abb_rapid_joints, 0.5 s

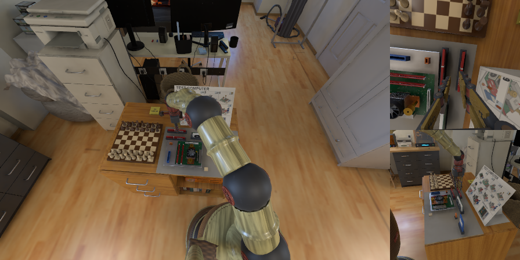R joints -37 44 26 61 0 49 112, 604 438 86, -1 -1 -100, 96 27 -1, 23. Torso joints 226. Camera 49 211 964, 54 10 -84, 18 -98 0
MoveAbsJ [-37.4,44.4,26.1,61.1,-0.4,48.9,112.0], vmax, fine, tool0;
g_MoveTo 23.0;
Set_torso [226.1];

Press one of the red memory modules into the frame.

MoveAbsJ [-37.4,48.9,24.6,56.9,0.1,49.4,120.4], vmax, fine, tool0;
